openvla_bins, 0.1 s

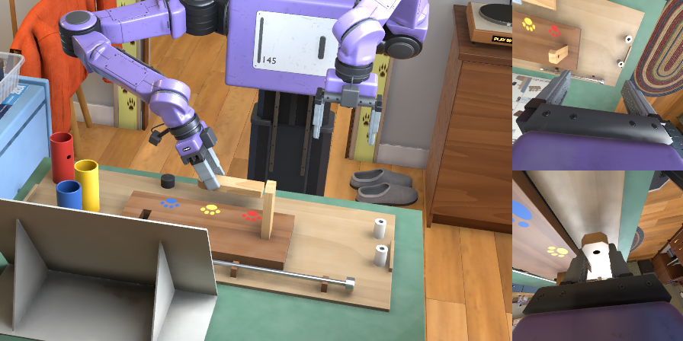R -92 17 1877, 43 81 40, 17 -51 84, 40. L 169 -72 1630, -7 85 52, 99 13 -7, 94. Base. Camera 1066, 7 -85 -52

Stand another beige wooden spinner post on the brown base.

127 125 125 129 126 131 78 128 128 128 128 128 128 255 128 128 128
